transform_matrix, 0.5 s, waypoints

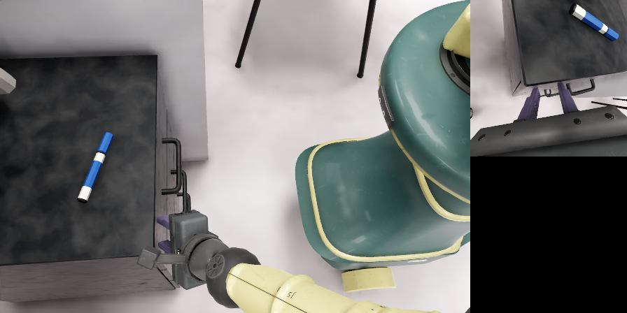R 538 137 136, 50 -48 -73, 0 -84 55, 36. Camera 458 307 803, -8 -43 -90, -100 8 5
matrix: 0.868 -0.003 0.496 0.538 0.269 -0.837 -0.476 0.137 0.416 0.547 -0.726 0.136; gripper: 0.036

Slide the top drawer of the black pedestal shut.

matrix: 0.876 -0.003 0.482 0.516 0.260 -0.839 -0.478 0.137 0.406 0.544 -0.734 0.153; gripper: 0.072
